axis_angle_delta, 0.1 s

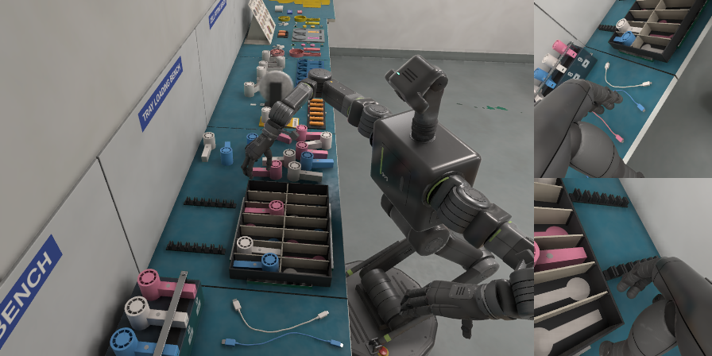R 444 -295 891, 0 1 -100, 96 28 0, 62, tips 15 8 124, 24 86 126, 6 85 125, -10 41 66, -21 39 60. L 276 440 1030, 0 0 -100, -62 78 -1, 96, tips 15 12 123, 21 -106 124, 4 -106 125, -13 -107 122, -28 -104 102. Base. Camera 727 725 1736, -23 -74 -64, -96 29 0

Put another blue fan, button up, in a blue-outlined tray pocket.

right position: -1.3 -6.9 0.0; rotation: -0.03 0.01 1.00 9.7; gripper: 6.2; thumb: 0.0 0.0 0.0; index: 0.0 0.0 0.0; middle: 0.0 0.0 0.0; ring: 0.0 0.0 0.0; little: 0.0 0.0 0.0
left position: 0.0 0.0 0.0; rotation: 0.28 0.95 -0.12 0.1
base: 0.0 0.0 0.0
